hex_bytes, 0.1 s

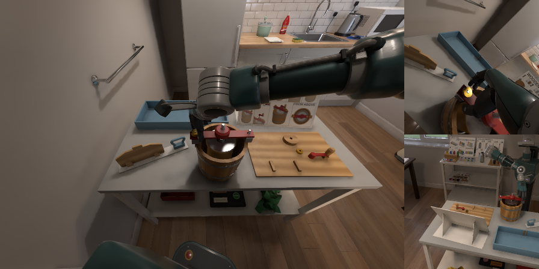R -15 326 320, 0 100 -1, -26 1 97, 47, tips 15 15 125, 24 78 125, 6 77 125, -10 40 66, -22 40 59. Base. Camera 541, 0 73 68, 100 0 0

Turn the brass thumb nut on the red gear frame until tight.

81480F7F2800800800829800800800800800800800800800800800800800800800800800800
